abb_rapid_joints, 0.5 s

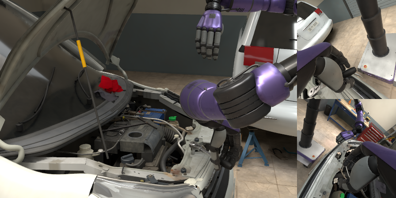R joints 70 77 -64 99 121 -82 -71, 599 -560 391, 1 0 -100, -1 100 0, 60, tips 26 38 217, 37 125 219, 7 125 219, -22 126 213, -48 130 191. L joints 60 27 -92 95 97 -62 -70, 486 46 34, -3 3 -100, 63 78 0, 50, tips 26 -43 217, 37 -120 219, 7 -120 220, -21 -121 213, -48 -124 191. Torso joints 635. Camera 442 1545 726, 23 -93 -27, -97 -24 1
T_ROB_R: MoveAbsJ [69.8,77.3,-64.4,98.6,120.9,-82.4,-71.1], vmax, fine, tool0;
T_ROB_R: g_MoveTo 60.2;
T_ROB_R: Set_thumb [26.2,38.3,217.4];
T_ROB_R: Set_index [36.9,124.7,219.0];
T_ROB_R: Set_middle [6.5,124.7,219.3];
T_ROB_R: Set_ring [-21.6,125.7,212.9];
T_ROB_R: Set_little [-48.4,129.6,190.7];
T_ROB_L: MoveAbsJ [60.4,27.4,-91.6,95.1,97.0,-62.3,-69.5], vmax, fine, tool0;
T_ROB_L: g_MoveTo 50.2;
T_ROB_L: Set_thumb [25.8,-43.5,217.3];
T_ROB_L: Set_index [36.8,-119.7,219.2];
T_ROB_L: Set_middle [6.7,-120.1,219.6];
T_ROB_L: Set_ring [-21.5,-120.9,212.5];
T_ROB_L: Set_little [-48.0,-124.0,191.5];
Set_torso [634.9];

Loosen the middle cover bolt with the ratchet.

T_ROB_R: g_MoveTo 60.3;
T_ROB_R: Set_thumb [26.4,37.5,217.3];
T_ROB_R: Set_middle [6.6,124.3,219.3];
T_ROB_R: Set_ring [-21.5,126.5,213.1];
T_ROB_R: Set_little [-48.7,129.2,191.2];
T_ROB_L: MoveAbsJ [60.9,26.5,-91.3,93.4,98.9,-64.7,-70.6], vmax, fine, tool0;
T_ROB_L: g_MoveTo 34.6;
T_ROB_L: Set_thumb [25.9,-51.1,217.2];
T_ROB_L: Set_index [36.8,-112.6,219.3];
T_ROB_L: Set_middle [6.7,-110.4,218.9];
T_ROB_L: Set_ring [-21.4,-113.7,212.5];
T_ROB_L: Set_little [-48.1,-113.1,191.5];
